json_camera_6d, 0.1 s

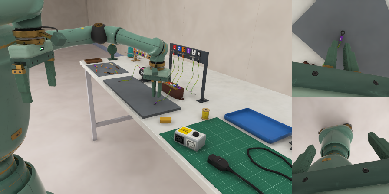R -278 -21 572, 0 92 38, -10 38 -92, 110. L 49 -13 994, 0 92 40, -92 -15 35, 14. Base. Camera 416, 0 -92 -38
{"right": {"position": [-0.278, -0.021, 0.572], "rotation": [0.995, 0.036, -0.095, -0.102, 0.381, -0.919], "gripper": 0.110}, "left": {"position": [0.049, -0.013, 0.994], "rotation": [-0.385, 0.365, -0.848, -0.923, -0.152, 0.354], "gripper": 0.014}, "base": [0.000, 0.000, 0.000]}

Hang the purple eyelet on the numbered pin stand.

{"right": {"position": [-0.278, -0.021, 0.572], "rotation": [0.995, 0.036, -0.095, -0.102, 0.381, -0.919], "gripper": 0.110}, "left": {"position": [0.049, -0.009, 0.995], "rotation": [-0.379, 0.363, -0.851, -0.925, -0.143, 0.351], "gripper": 0.014}, "base": [0.000, 0.000, 0.000]}
